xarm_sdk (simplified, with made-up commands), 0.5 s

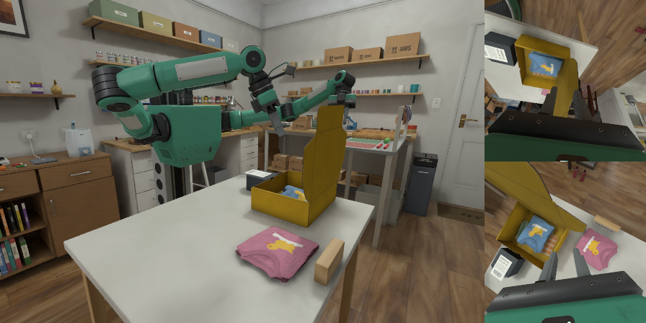R 697 -161 322, 30 30 -91, 64 -77 -4, 31. L 735 291 325, 13 -50 -85, 99 15 6, 31. Base. Camera 1035 -760 401, -61 76 -25, 78 63 0
right.set_servo_cartesian([696.6, -161.5, 322.4, -177.6, -25.0, 38.8])
right.set_gripper_position(238)
left.set_servo_cartesian([735.2, 291.4, 325.0, 176.0, 31.0, 96.4])
left.set_gripper_position(243)
base.move(0.0, 0.0, 0.0)

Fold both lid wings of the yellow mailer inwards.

right.set_servo_cartesian([729.7, -171.3, 329.6, -178.8, -31.3, 59.4])
left.set_servo_cartesian([755.9, 295.9, 326.7, 179.1, 33.5, 98.9])
